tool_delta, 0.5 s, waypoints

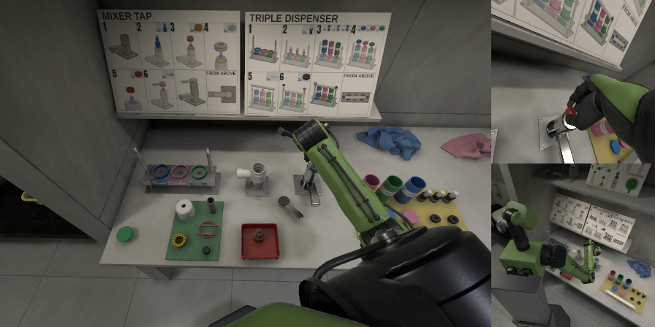R 216 617 495, 1 100 1, 63 -1 78, 14, tips 16 34 123, 24 63 125, 6 62 124, -10 42 56. Base. Head -25 53. Camera 787, 0 80 60, 100 0 0

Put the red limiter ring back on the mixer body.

R477509512502500519486t500516494i499492498m500491497r500501500
